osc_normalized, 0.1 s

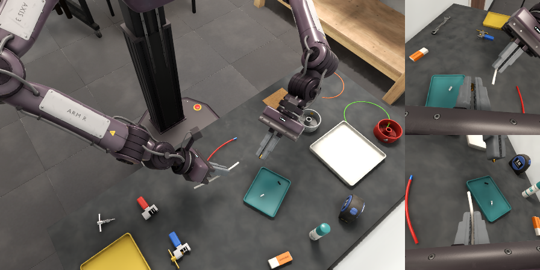R 532 -129 82, 41 67 -62, 88 -12 46, 4. L 573 -28 134, 23 -81 -54, -96 -27 0, 5. Camera 768 -350 829, -42 28 -86, 59 81 -3

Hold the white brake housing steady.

[-0.004, -0.009, -0.019, 0.022, 0.088, -0.068, 1.00, 0.106, -0.005, -0.086, -0.007, 0.000, 0.058, 1.00]
